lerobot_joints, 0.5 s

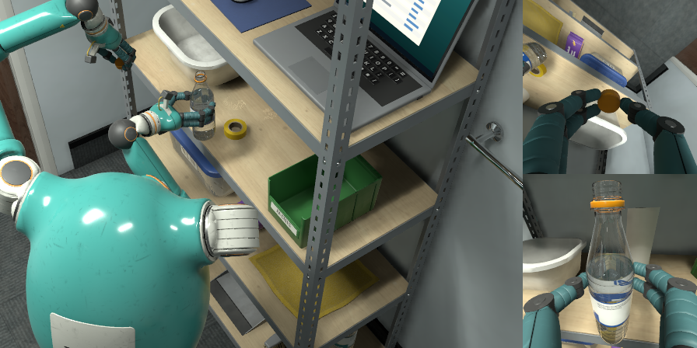R joints 47 -15 -38 112 102 108 -55, 457 -69 1100, 78 -60 -17, -61 -79 2, 50, tips 0 -33 145, 12 35 146, -12 34 146. L joints 106 67 -60 102 -81 91 139, 505 154 1154, 30 -17 -94, 24 97 -10, 24, tips 0 21 145, 12 -20 146, -12 -19 146. Torso joints 467. Camera -873 -434 2446, 64 10 -76, 18 -98 3
{"right_j1.pos": 47.3, "right_j2.pos": -14.9, "right_j3.pos": -38.3, "right_j4.pos": 112.5, "right_j5.pos": 101.7, "right_j6.pos": 108.1, "right_j7.pos": -54.8, "right_grip.pos": 40, "right_thumb_x.pos": 0.0, "right_thumb_y.pos": -32.6, "right_thumb_z.pos": 144.8, "right_index_x.pos": 11.5, "right_index_y.pos": 34.8, "right_index_z.pos": 146.3, "right_middle_x.pos": -11.5, "right_middle_y.pos": 34.2, "right_middle_z.pos": 146.4, "left_j1.pos": 106.0, "left_j2.pos": 66.9, "left_j3.pos": -59.6, "left_j4.pos": 101.8, "left_j5.pos": -81.5, "left_j6.pos": 90.5, "left_j7.pos": 138.8, "left_grip.pos": 19, "left_thumb_x.pos": 0.0, "left_thumb_y.pos": 21.1, "left_thumb_z.pos": 145.0, "left_index_x.pos": 11.5, "left_index_y.pos": -19.6, "left_index_z.pos": 146.2, "left_middle_x.pos": -11.5, "left_middle_y.pos": -19.3, "left_middle_z.pos": 146.3, "t1.pos": 467.3}

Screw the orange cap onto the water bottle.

{"right_j1.pos": 45.2, "right_j2.pos": -13.3, "right_j3.pos": -48.2, "right_j4.pos": 111.1, "right_j5.pos": 114.6, "right_j6.pos": 103.8, "right_j7.pos": -47.2, "right_grip.pos": 28, "right_thumb_x.pos": 0.0, "right_thumb_y.pos": -9.5, "right_thumb_z.pos": 138.1, "right_index_x.pos": 11.5, "right_index_y.pos": 16.1, "right_index_z.pos": 142.6, "right_middle_x.pos": -11.5, "right_middle_y.pos": 15.5, "right_middle_z.pos": 142.6, "left_j1.pos": 105.9, "left_j2.pos": 66.9, "left_j3.pos": -59.6, "left_j4.pos": 101.8, "left_j5.pos": -81.5, "left_j6.pos": 90.4, "left_j7.pos": 138.8, "left_grip.pos": 7, "left_thumb_x.pos": 0.0, "left_thumb_y.pos": 11.7, "left_thumb_z.pos": 141.9, "left_index_x.pos": 11.5, "left_index_y.pos": -13.0, "left_index_z.pos": 144.0, "left_middle_x.pos": -11.5, "left_middle_y.pos": -12.8, "left_middle_z.pos": 144.1, "t1.pos": 467.7}
